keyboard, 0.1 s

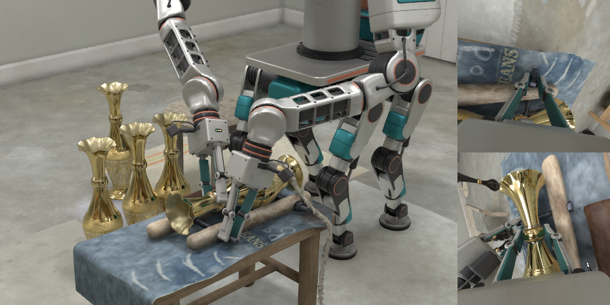R -35 782 1572, 11 77 -63, -51 59 62, 49. L -1 824 1486, -31 91 -28, -68 -42 -61, 21. Camera 1152, 0 39 92, 100 0 0

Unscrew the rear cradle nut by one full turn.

R> x14 L> a1 i3 l3 x11
